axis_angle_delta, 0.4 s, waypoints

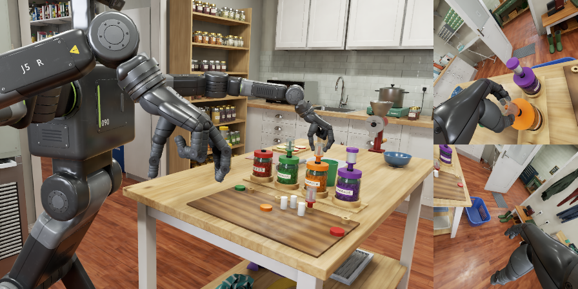R 416 -364 315, 0 0 -100, 97 26 0, 91, tips 15 -6 124, 24 100 125, 6 100 125, -10 41 66, -21 39 60. L 650 481 192, 1 0 -100, -99 -12 -1, 26, tips 15 -24 124, 24 -66 126, 6 -65 126, -10 -43 56, -22 -42 51. Base. Camera 596 -880 480, -24 95 -21, 97 25 3

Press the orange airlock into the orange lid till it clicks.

right position: 0.0 0.0 0.0; rotation: -0.30 -0.95 0.08 0.1; gripper: 9.1; thumb: 0.0 0.0 0.0; index: 0.0 0.0 0.0; middle: 0.0 0.0 0.0; ring: 0.0 0.0 0.0; little: 0.0 0.0 0.0
left position: -0.1 0.0 -0.3; gripper: 0.9; thumb: 0.6 -4.7 -2.3; index: -0.3 2.4 -1.0; middle: -0.1 2.3 -1.1; ring: 0.0 0.1 0.0; little: 0.1 0.1 0.0
base: 0.0 0.0 0.0
